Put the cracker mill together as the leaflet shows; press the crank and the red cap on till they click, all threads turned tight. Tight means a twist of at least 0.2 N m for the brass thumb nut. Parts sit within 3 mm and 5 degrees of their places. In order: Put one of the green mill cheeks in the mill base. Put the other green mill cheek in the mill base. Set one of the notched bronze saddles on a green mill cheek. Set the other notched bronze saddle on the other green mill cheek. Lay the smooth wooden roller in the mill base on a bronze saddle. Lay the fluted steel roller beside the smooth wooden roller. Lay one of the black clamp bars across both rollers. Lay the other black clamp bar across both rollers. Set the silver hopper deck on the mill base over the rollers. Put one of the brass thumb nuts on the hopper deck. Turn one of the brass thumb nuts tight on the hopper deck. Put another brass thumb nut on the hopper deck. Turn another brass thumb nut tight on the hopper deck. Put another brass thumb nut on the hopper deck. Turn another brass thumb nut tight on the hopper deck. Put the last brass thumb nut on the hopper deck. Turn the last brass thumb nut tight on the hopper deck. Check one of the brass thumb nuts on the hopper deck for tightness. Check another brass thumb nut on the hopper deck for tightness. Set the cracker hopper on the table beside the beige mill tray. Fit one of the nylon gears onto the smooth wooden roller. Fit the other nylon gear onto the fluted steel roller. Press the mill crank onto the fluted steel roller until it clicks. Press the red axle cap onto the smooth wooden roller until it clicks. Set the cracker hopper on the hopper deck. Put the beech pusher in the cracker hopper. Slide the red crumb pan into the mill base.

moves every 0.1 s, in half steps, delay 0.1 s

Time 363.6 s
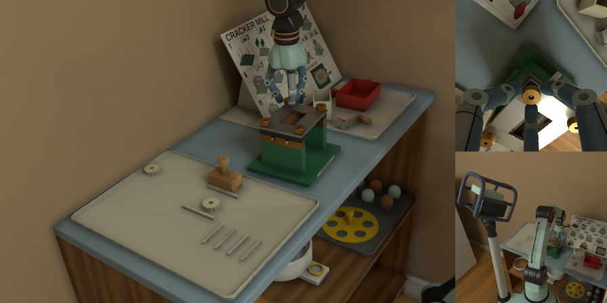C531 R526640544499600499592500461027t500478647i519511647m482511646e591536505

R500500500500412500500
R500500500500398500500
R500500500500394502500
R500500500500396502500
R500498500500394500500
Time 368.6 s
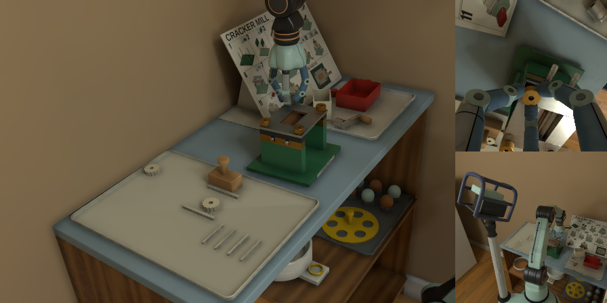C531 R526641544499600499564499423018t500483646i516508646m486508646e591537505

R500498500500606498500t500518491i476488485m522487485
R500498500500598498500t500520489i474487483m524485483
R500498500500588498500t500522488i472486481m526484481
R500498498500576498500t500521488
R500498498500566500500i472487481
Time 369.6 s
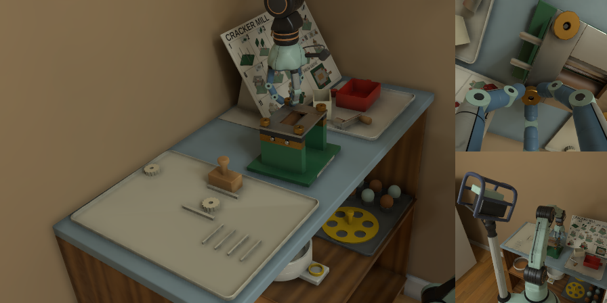C531 R526641544500600499426499433018t500483646i515508646m486508646e591537505

R500498500498564500500m519488488
R500498498498564500500
R500498498500562498500
R500498500500562498500
R500498500500564500500
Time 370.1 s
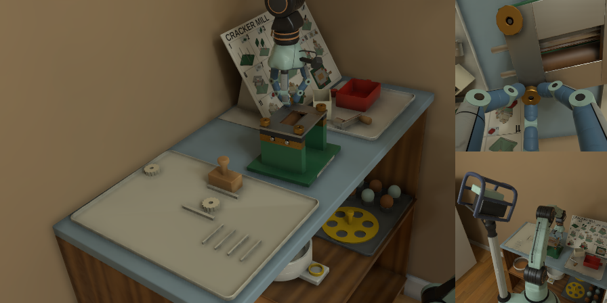C531 R526641544500600498401500487018t500483646i515508646m486508646e591537505

R500498498500564500500
R500498498500564500500
R500498498498564498500i479491488m519487487
R500498498498564498500t500518491i476490485m521484485
R500498498500564500500t500520489i473489483m523481482
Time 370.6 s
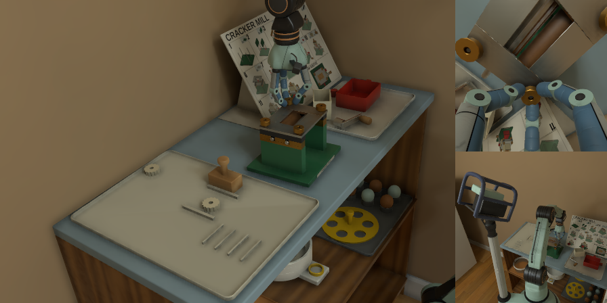C531 R526641544500600498411501547018t500483646i516507646m487511646e591537506

R500498498500564500500t500521488i471489481m523479480
R500498498500564500500
R500498498500564500500i471490481m521477481
R500498498500552500500m520476481
R500498498500536500500
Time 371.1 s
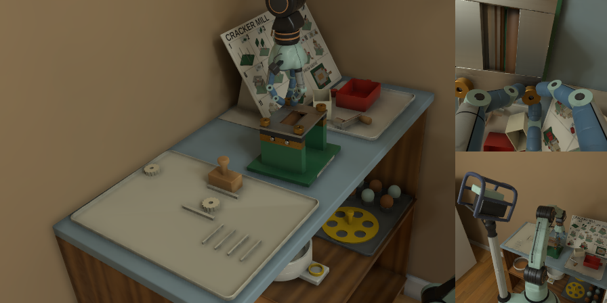C531 R526641544499600498453501588017t500483646i516507646m489513645e591537505

R500500500500496500500i470491481m519474481
hold
Rm518473481
R500500498500500500500
hold
R500500498500502500500
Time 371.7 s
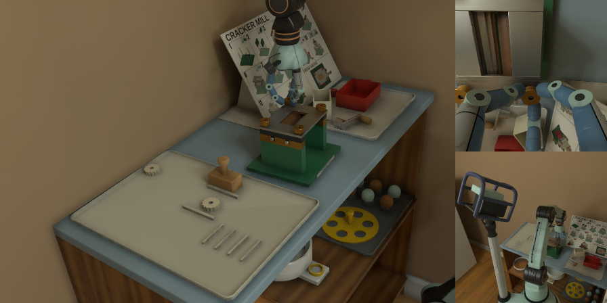C531 R526641544499600498454501589017t500483646i514508646m489512645e591537506

R500500498500510500500t501521488i471491482m518472481
R500500498500520500500
R500500498500516500500
R500500498500508500500
Rt501521488i472492482m517471480
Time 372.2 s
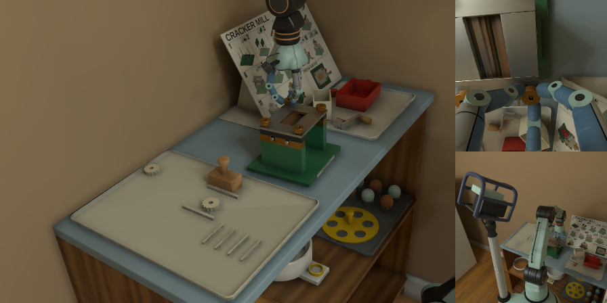C531 R526641544498600498462501593017t500483646i514508646m489512645e591537506

hold
Rt501518491i478491487m515475485
Rt500507497i491497496m507492496
Rt500499500i501500500m500501500
R500500498t500497500i502501500m497501500
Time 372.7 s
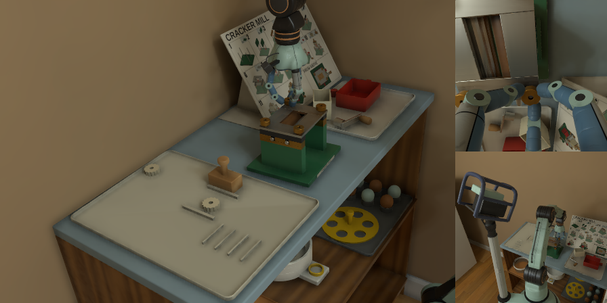C531 R526641544498600498463501593019t500482646i516508646m489513646e591537505

Rt500497500i502502500m496500500
Rt500498500
Ri501501500
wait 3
R500494500
R502486500
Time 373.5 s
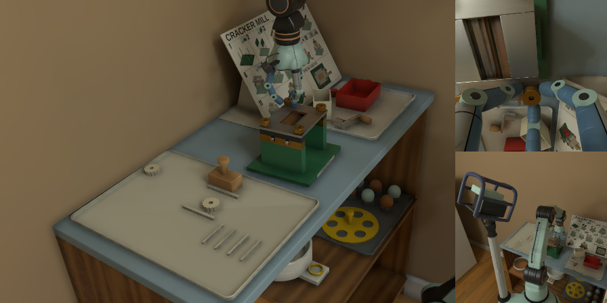C531 R526640544498600498463501593025t500479646i518510646m485514646e592536505

R509482495
R520480487i501500500
R537482474502500498500t500499500i501501500m498499500
R551484464i501501500m497499500
R557492461502500498500t500499500m497499500
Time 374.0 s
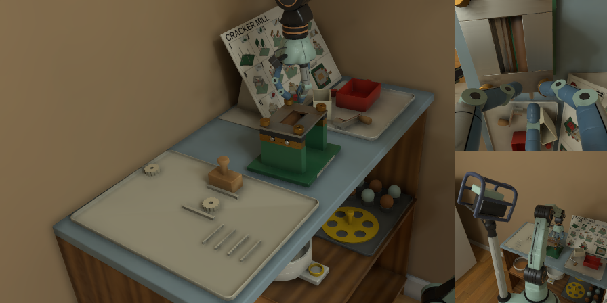C531 R534636539499600499463500593027t500478646i519511646m483512646e599530500

R557500463m497499501
R546502469501500496500
R530502481
R514502490t500499500
hold
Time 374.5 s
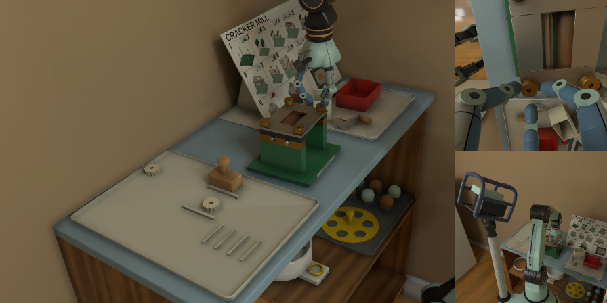C531 R545636532500600500463500593029t500478646i519511646m480512647e606526495

hold
hold
R500502500500506500500
R502504502500512500500
R502508502500518500500
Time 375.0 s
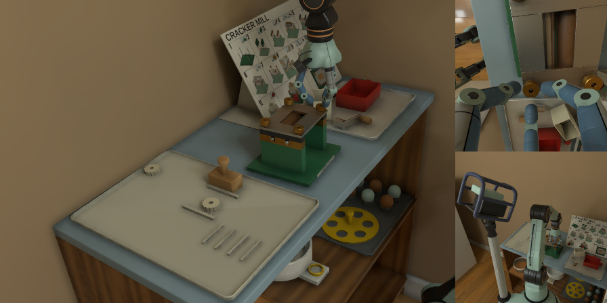C531 R545636532500600500467500594029t500477646i519511646m480512647e606526496

R502510502500524502500
R502514502500520502500
R502516500500514500500
R500516500
R500512500
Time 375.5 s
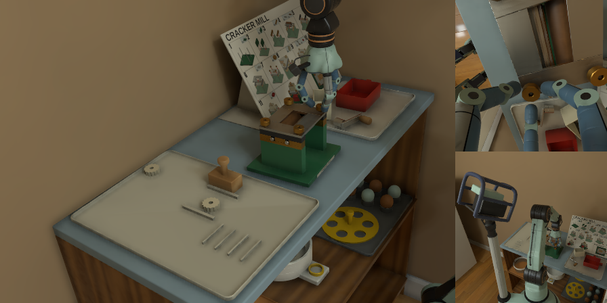C531 R545640532500600500482500598029t500477646i519511646m480512647e604527497

R500506500
R500502500
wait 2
Rt500504500i497498500m504497500
hold
Rt500504500i497498500m505497500
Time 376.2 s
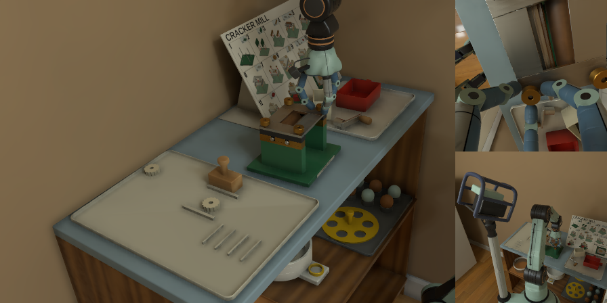C531 R545641532500600500482500598026t500479646i518511646m482510647e604527497

Rt500504500i496498500m505498500
Rt500499500i496498500m501500499
Rt500503499i496497498m506497497
Rt500512495i486492492m516490491
Rt500517491i480488487m522487486
Rt500516492i481489488m521488487
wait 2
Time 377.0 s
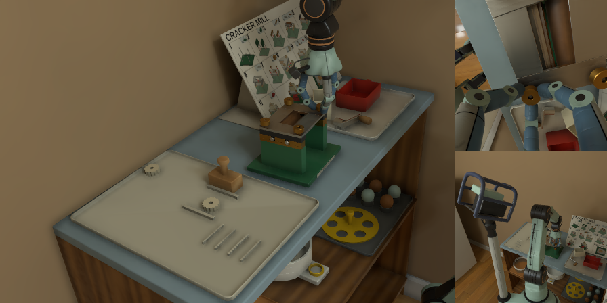C531 R545641532500600500482500598018t500483646i514509646m486509646e604527497

Rm519487488
R500498500500514500500
R500498500500540500500
R500498500500544500500
R498498500502524500500t500516492i479490487m520486487
Rt500518490i475489484m521484485
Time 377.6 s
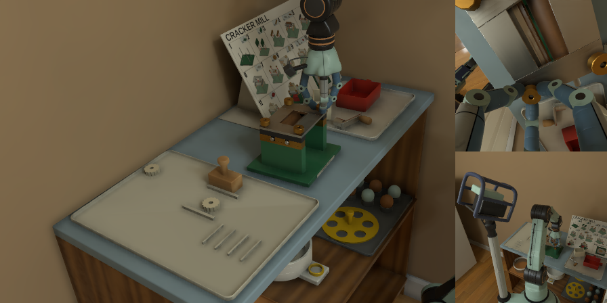C531 R545641532500600500506500600018t500483646i517507646m488509646e604527497

Rt500521489i472489482m523482483
Rt500522488i470488481m524482482
R498498502500508500500
R498498502500520500500i470488480m523482482
R496498501500522500500
hold
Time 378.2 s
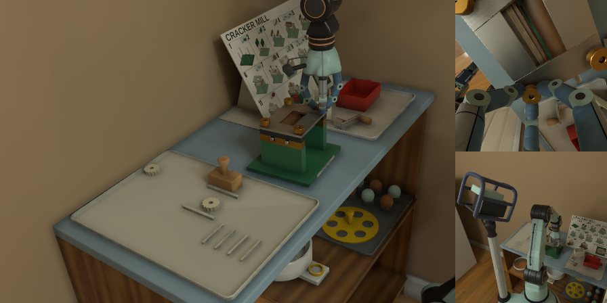C531 R545641532500600500512500599017t500483646i517507646m488508646e604527497

R496498501500504502500
Ri469489480
hold
R496500501500506500500
R496498501500516500500
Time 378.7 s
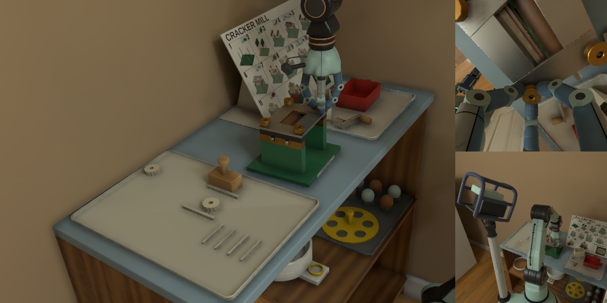C531 R545641532500600500518500598017t500483646i516507646m487508646e604527497

R496498501500516500500
R498500502502510500500
Rt501521488i469490480m523482482
hold
hold
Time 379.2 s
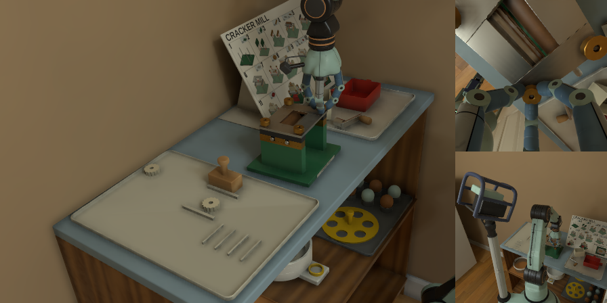C531 R545641532500600500527500596017t500483646i517507646m487508646e604527497

R496498501500508500500
R496498501500512500500
R498498502500510502500t501521488i468491480m522482483
hold
R497498504500502500500
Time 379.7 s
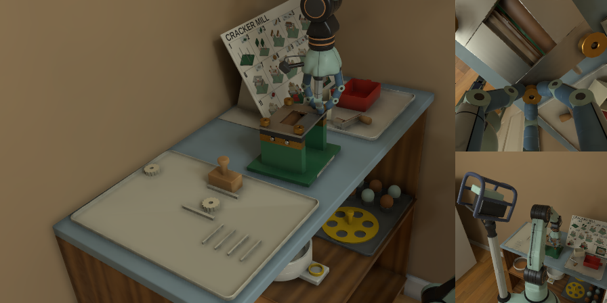C531 R545641532500600500532500595017t500483646i516507646m487507646e604527497

hold
R500500500500500500500
hold
Rt501521488m523484483
hold
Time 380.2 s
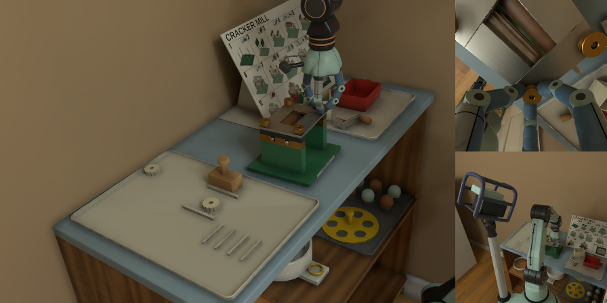C531 R545641532500600500532500595017t500483645i517508646m487506646e604527497

Rt501518490i472491482m520487486
Rt500508496i487496494m509494495
Rt500499500i501500500m499500500
Rt500497500i502501500m497501500
Rt500497500i502502500m497501500
hold
Rt500499500
hold
Ri500501500m497502500
Rt500499500m497503500
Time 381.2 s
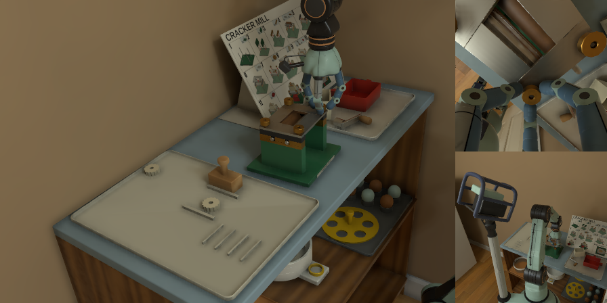C531 R545641532500600500532500595025t500479646i520510646m483508646e604527497

Rt500498500i500502500
Rt500498501
Rm499501501
hold
R498496500
R496488499
R491480492500496500500
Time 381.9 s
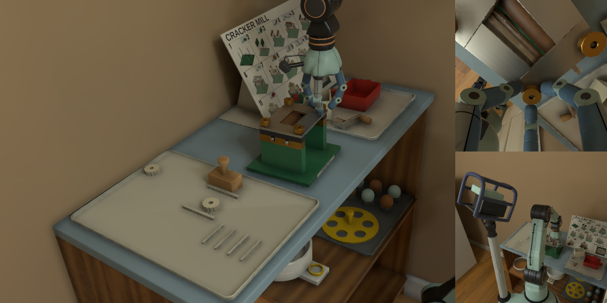C531 R545640532500600500532500595030t500477647i520511646m480511647e605526496

R487472482500492500500
R477468466500486500500
R466468450500480500500
R456480436500476500500
R451494429500472500500
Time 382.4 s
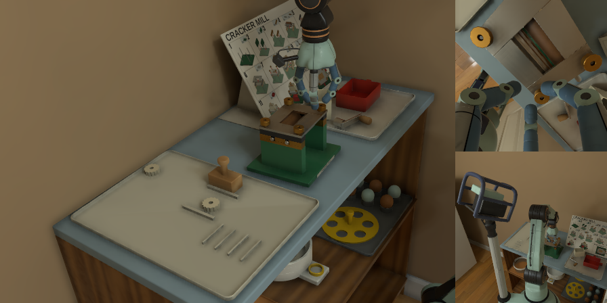C531 R540633525500600500522500598030t500477647i520512646m480511647e606525493

R456508434500474500500
R461514443498478500500
R472514459498484500500
R482514473500488502500
R492508487500494502500
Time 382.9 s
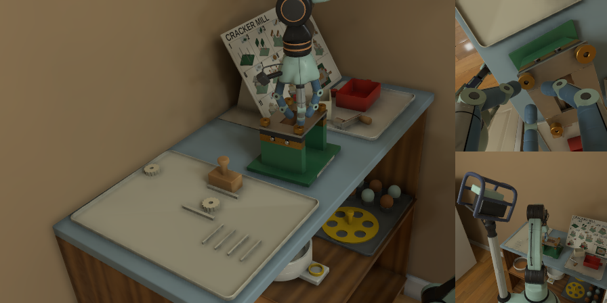C531 R528635508501600501499499600030t500477647i520512646m480511647e599528489

hold
hold
R502504502498502500500
R504510503498506500500
R504518503500506500500
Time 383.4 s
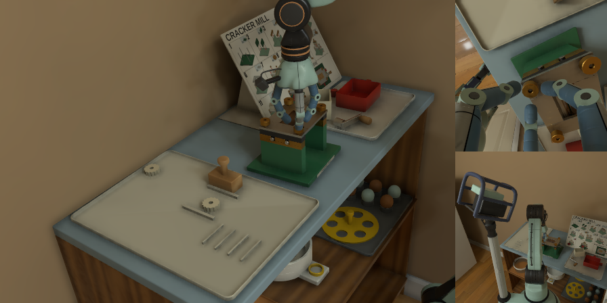C531 R528636507500600500499500600030t500477647i520512646m480511647e599528489

R504520501500506500500
R502518500
R502514500
hold
hold
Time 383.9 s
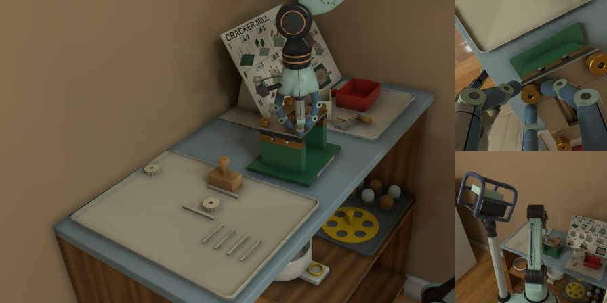C531 R529641507500600500502500600030t500477647i520512646m480511647e597529490

hold
Rt500505500i496498500m505497500
hold
Rt500505500i496498500m505497500
Rt500501500i496497500m505497500
Ri500499500m505497500
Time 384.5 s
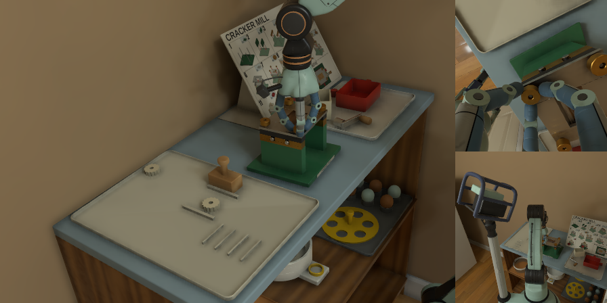C531 R529641507500600500502500600022t500481647i517510647m484509647e597529490

Rt500506497i494496497m507496496
Rt500516493i483490490m517491489
Rt500519491i479488487m521489486
Rm520489487
Rm519488487
Ri482487488
hold
R500498500500514500500
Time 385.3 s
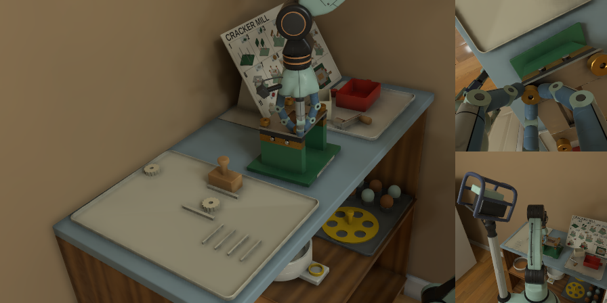C531 R529641507500600500502500600017t500482647i514510646m487508646e597529490

R500498500500540500500
R498500500500542500500
R498500500500522502500t500518490i479488487m519485486
Rt500521489i476488485m520482484
Rt500523488i473487482m522480482
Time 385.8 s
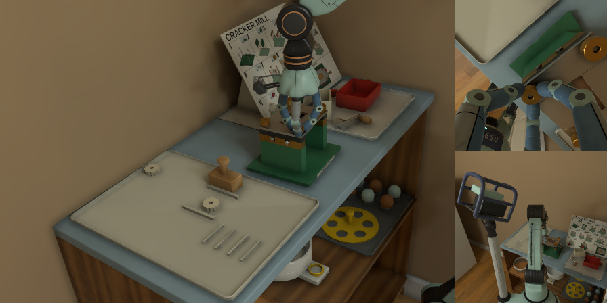C531 R529641507499600499526501597017t500483646i516507646m489510646e597529490

Rt500523487i471487481m523479481
R498498500502508500500
R498498500502520500500
R498498500500522500500
Ri471488481m522478481
Rm521477481
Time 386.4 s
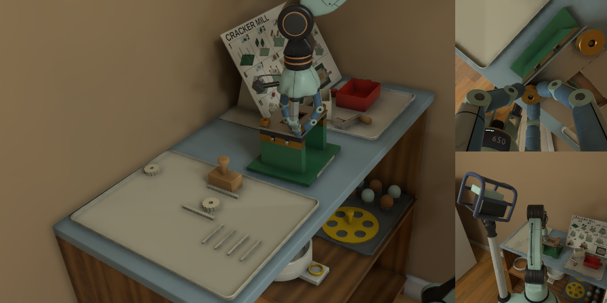C531 R529641507500600499536501593017t500483646i516507646m489510646e597529490

hold
Rm521476481
R498498502500506500500
R498498502500514500500t501523487i470489481m520475480
R498498500500516500500
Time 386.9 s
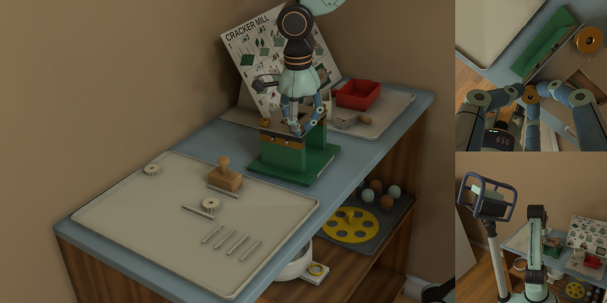C531 R529641507500600499541501591017t500482646i516507646m489510646e597529490

hold
hold
R498498502500508500500t501523487i470490481m520474480
R498498502500514500500
hold
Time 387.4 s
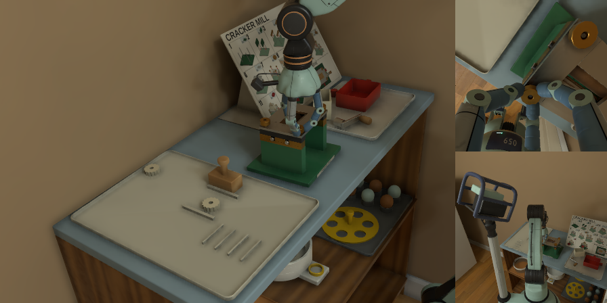C531 R529641507500600499547501588017t500482646i515508646m489509646e597529490

hold
Rt501518491i478491487m518481485
Rt500506497i492497496m506493496
Rt500499500i501500500m499500500
Rt500497500i503501500m497501500
Rt500496500i503502500m496502500
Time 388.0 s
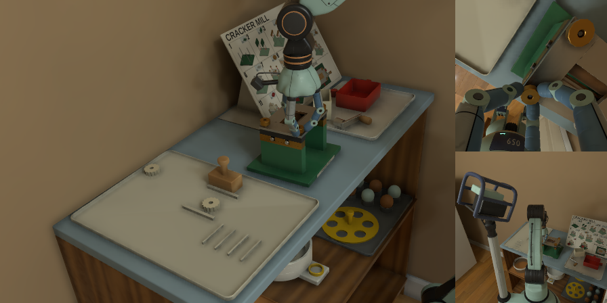C531 R529641507500600499549501587021t500480647i516509646m486511647e597529490

Ri503502500
Rt500499500i501501500
Ri501501500m497500500
Rm497500500
Ri501501500m497500500
Rm498500500
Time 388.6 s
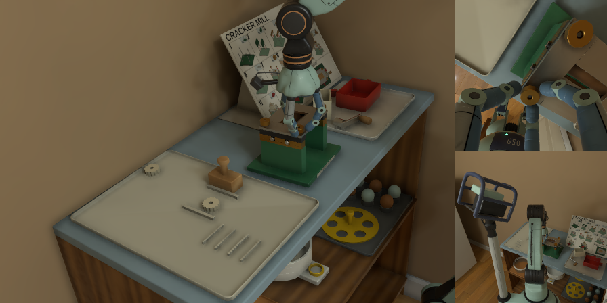C531 R529641507500600499549501587028t500477647i519511646m482512646e597529490

hold
hold
R500494500t500488500i511506501m489505500
R501486504500496500500t500476500i521512501m479511500
R505478521502486500500t500476500i522512500m479512500
R512474538500472500500
